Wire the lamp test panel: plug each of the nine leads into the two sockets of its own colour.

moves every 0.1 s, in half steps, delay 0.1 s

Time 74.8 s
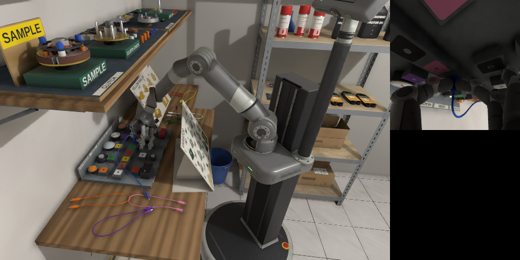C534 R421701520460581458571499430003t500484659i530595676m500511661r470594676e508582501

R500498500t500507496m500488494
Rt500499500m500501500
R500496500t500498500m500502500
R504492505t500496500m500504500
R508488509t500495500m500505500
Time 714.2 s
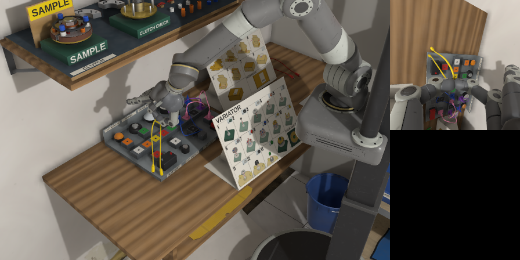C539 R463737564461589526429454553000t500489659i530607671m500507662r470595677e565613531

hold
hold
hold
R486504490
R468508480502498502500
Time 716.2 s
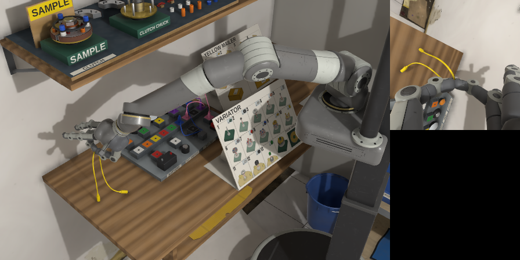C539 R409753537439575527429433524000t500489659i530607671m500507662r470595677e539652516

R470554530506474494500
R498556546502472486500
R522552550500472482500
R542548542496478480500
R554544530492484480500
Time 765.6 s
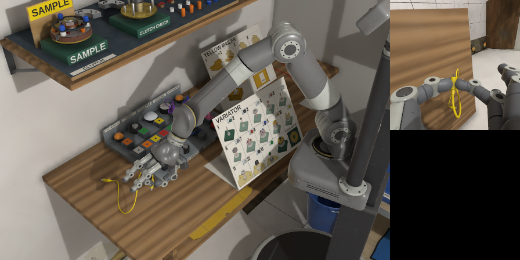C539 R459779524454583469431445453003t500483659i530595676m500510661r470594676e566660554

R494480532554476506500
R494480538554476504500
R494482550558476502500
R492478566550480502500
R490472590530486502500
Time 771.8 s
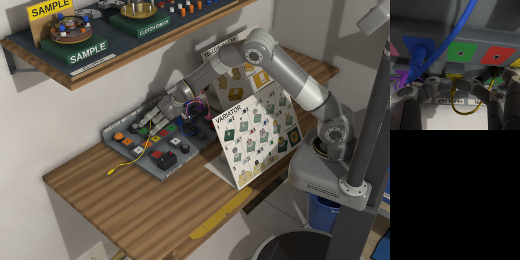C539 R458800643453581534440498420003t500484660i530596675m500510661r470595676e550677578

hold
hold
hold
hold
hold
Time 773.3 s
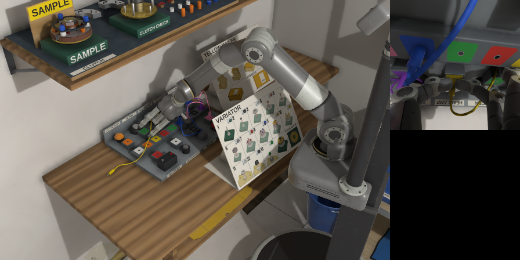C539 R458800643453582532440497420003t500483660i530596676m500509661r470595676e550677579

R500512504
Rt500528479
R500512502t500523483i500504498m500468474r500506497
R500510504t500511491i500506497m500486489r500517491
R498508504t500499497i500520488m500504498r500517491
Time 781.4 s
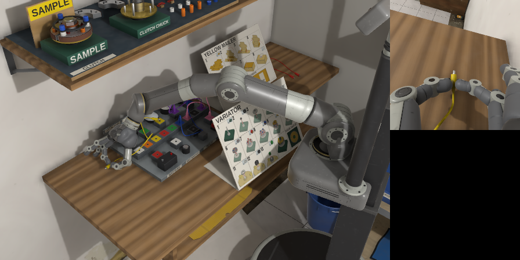C539 R412799573450574455422484560004t500483658i530598675m500510660r470594676e530705572

R504432500502496504500
R502432496500496504500
R498434494496498506500
R496434492494500508500
R496436488494502508500
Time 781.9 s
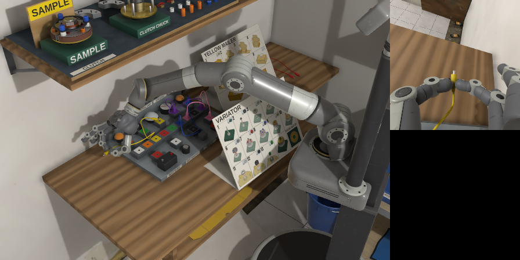C539 R412781572446570453422479559004t500483658i530594676m500510660r470594676e535695571

R494436484492504508500
R490436480490506508500
R490438478490506508500
R488442472490506510500
R486444466490506510500
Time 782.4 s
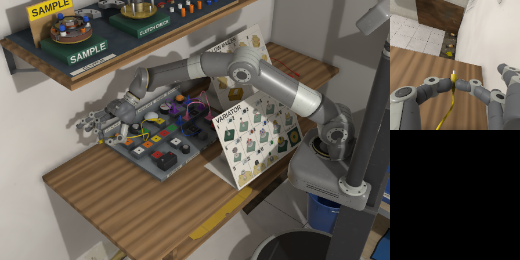C539 R410764568440563451426478563004t500483658i530594676m500510660r470594676e539688570

R486450460492504506500e510480476
R486452454496504506500
R484458450498506506500
R484464450498506504500
R486472452498504504500
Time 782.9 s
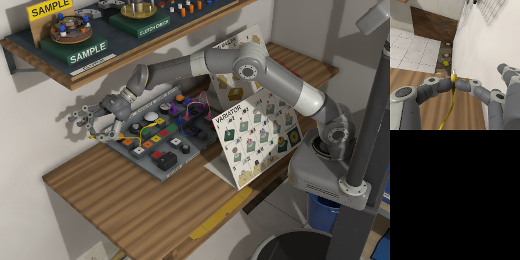C539 R405750556433555450431477568004t500483658i530594676m500510660r470594676e542682564

R488478458
R494486476500502502500
hold
R502500500
hold
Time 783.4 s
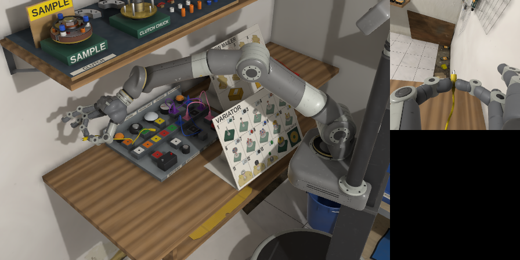C539 R403745547431553452433476570004t500483658i530594676m500510660r470594676e543681560

hold
hold
R494492486t500508495m500489494
R490484468498502502500
R490478450
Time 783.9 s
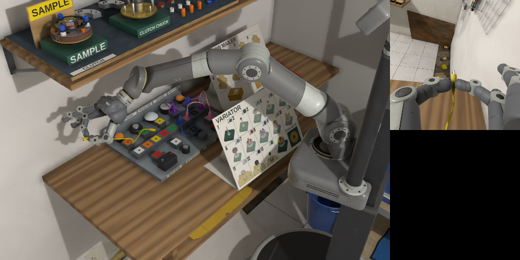C539 R402745546431553451433477570004t500483658i530594676m500510660r470594676e543681559

R492474442500504502500
R494470438500506502500
R498472438
R502472438500504500500
R504476438502504500500
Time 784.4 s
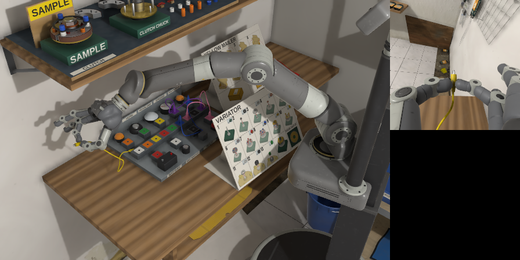C539 R401737529428552454436476573004t500483658i530594676m500510661r470594676e546677549

R510476436502504500500
R514476436502504500500
R516474438502504498500
R518474438502504498500
R520476438502502498500e524488456
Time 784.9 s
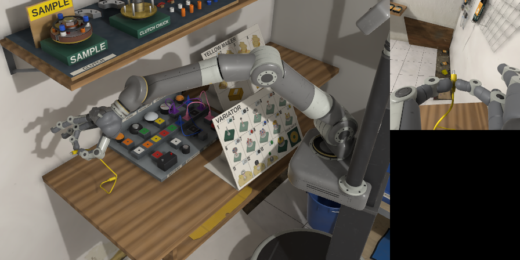C539 R403731513427553457438476575004t500483658i530594676m500510661r470594676e551674541

R524476440502500496500
R524474440502498496500
R526472444502496496500
R526476452500496496500
R522482462500496496500
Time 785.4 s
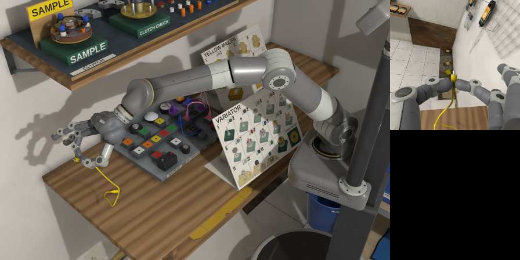C539 R410724496429556458437476574004t500483657i530594676m500511661r470594676e557671532

R512490480
hold
hold
R500500500
hold
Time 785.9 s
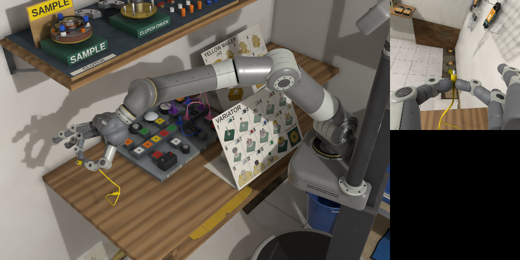C539 R413722491430557457436477573004t500483657i530594676m500511661r470594676e559670530

hold
hold
R512510496502498498500
R526522490504496494500
R540532484506494492500
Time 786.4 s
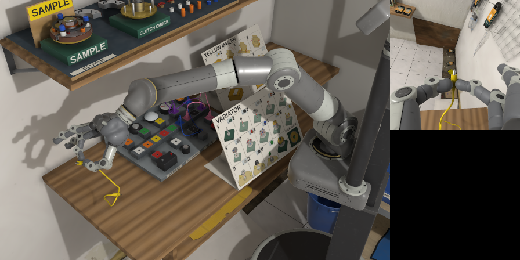C539 R414723490431558456435477572004t500483657i530594676m500511661r470594676e559669530

R550540480508492490500
R554546480508492490500
R552546480508492490500t500509494m500487492
R552550482508492490500i500499501m500487493r500499500
R550552486510492490500i500500501m500487492
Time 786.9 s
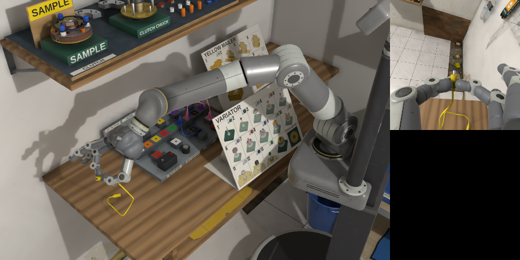C539 R427734485439566456428478566004t500483657i530594676m500511661r470594676e565666528

R548554488510492490500t500508495m500489494
R544558492510494490500t500509495m500486492r500501500
R540562498510496490500t500507496m500489494e506502484
R538564502510496492500m500488493e504504484
R534564506510496494500
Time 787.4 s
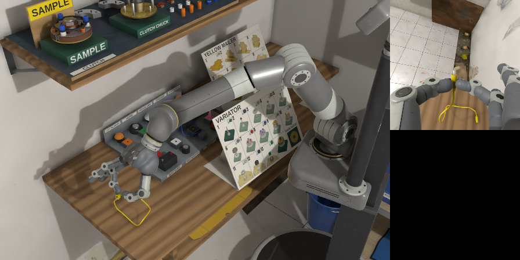C539 R440750483448575459423479560004t500484657i530594677m500511662r470594676e568664526

R532566508510496492500
R530566510510496492500
R530568510510496494500
R530568510512498494500
R530568510512498492500
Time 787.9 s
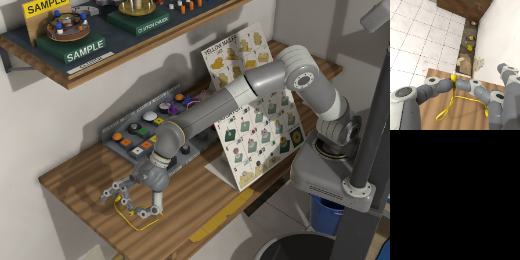C539 R449769485454581465419478554004t500484657i530594677m500511662r470594676e567666524

R526568510510496494500
R524568510508496494500
R522568514510498494500
R520570514510498496500e484524480
R516570512508500496500
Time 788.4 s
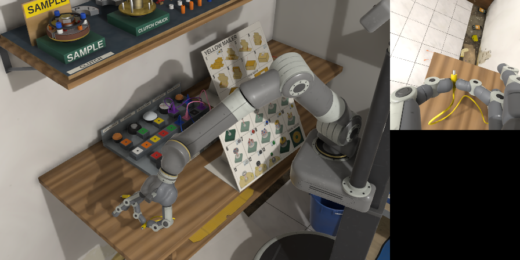C539 R457791489460588473416477550004t500484657i530594677m500511662r470594676e563672519

R514568514508500496500
R510558510506500498500
R508548506504500498500
R504536504
R502526502
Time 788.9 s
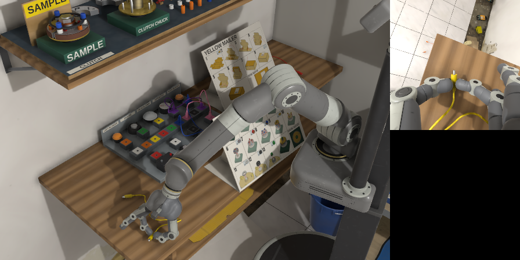C539 R460806491462590477415477548004t500484657i530594677m500511662r470594676e558677517

R502512502
hold
hold
R500500500
hold
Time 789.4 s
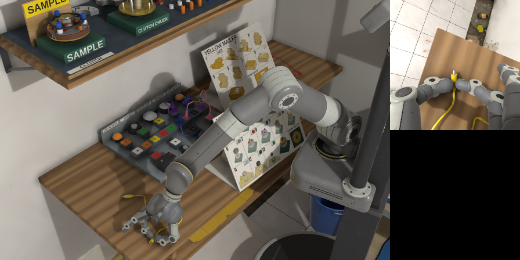C539 R460810491463590478415477548004t500484657i530594677m500511662r470594676e556678517

Rt500505497m500490494
R500500500t500502499m500497498
R500502500t500499500m500501500
Rt500498500m500502500
Rt500496500m500504500
R500496502t500495500m500505500
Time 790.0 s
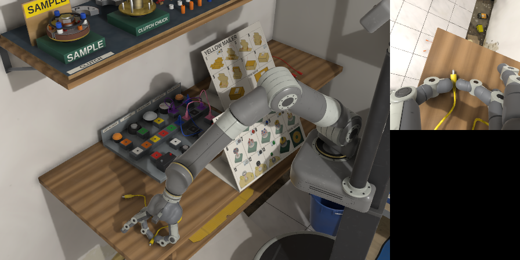C539 R460810491463590478415477548007t500482657i530594677m500513662r470594676e556679517

R500492502t500492500i500515492m500510499r500515492
R500484500t500495501i500517491m500508499r500517491
R500478500t500497501i500517490r500517490
R500468500i500515489r500516489
R500462498i500513490r500514489
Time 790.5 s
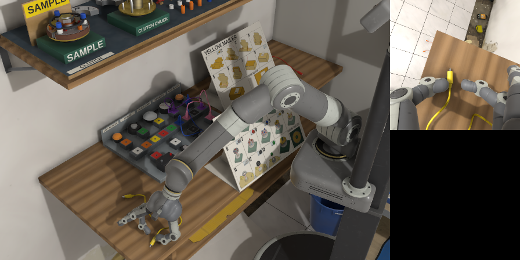C539 R460806492462590478416477548022t500476657i530611668m500522661r470611667e558677517

R500474500i500511491r500511491
R502492500i500507494
R500500500m500499499r500503498
hold
R502500502500498498500i500501499
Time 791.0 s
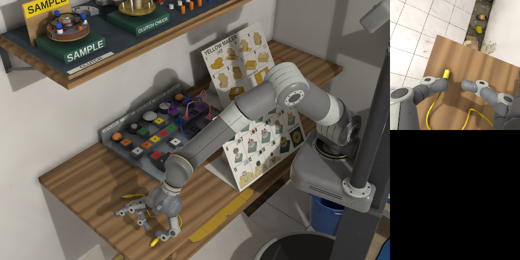C539 R460802491463590478415477548022t500476658i530624657m500522660r470625657e560675517

R506500508488492488500
R512498514474488480500e462502564
R510496520464486482500e458504578
R512498514458486490500e456506590
R512500510458490502500
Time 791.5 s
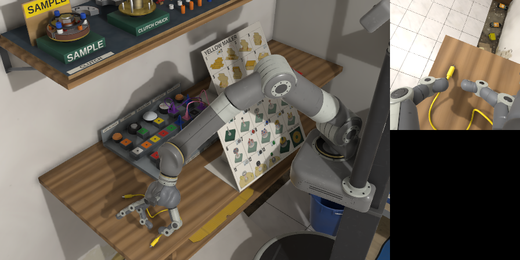C539 R463801494477585454409498542022t500476658i530624657m500521660r470625657e552675533

R512500512458496510500
R512500512464500516500
R510502510470504520500
R512502506476508522500
R512502506480512524500
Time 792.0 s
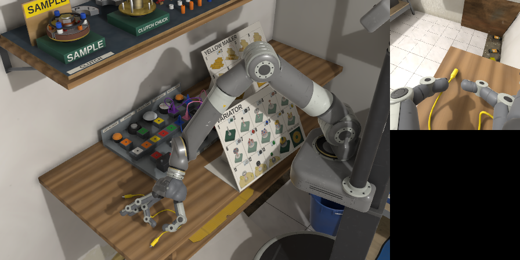C539 R465801496467565432409497542022t500476658i530624657m500521660r470625657e547676551

R512502506486514524500
R512504508490514524500
R514510508494514522500
R514518508496512516500
R508514506498508510500
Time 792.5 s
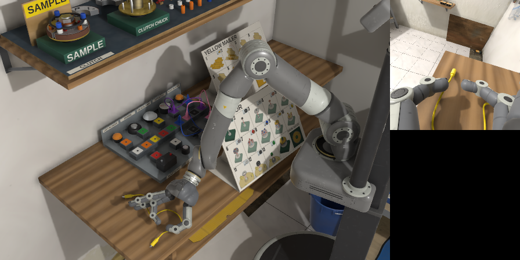C539 R469802497446549432418484554022t500476658i530624657m500521660r470625657e545678558

hold
hold
hold
R492504490510504490500
R486508480520508482500
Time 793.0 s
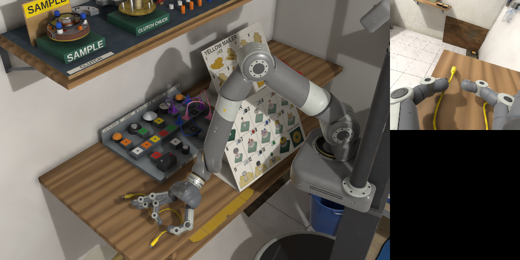C539 R469804498443548434419482556022t500476658i530624657m500521660r470625657e544680557

R484506474524512482500
R484506478524512482500
R484506478524512480500
R484508478524512482500
R484508476520510484500
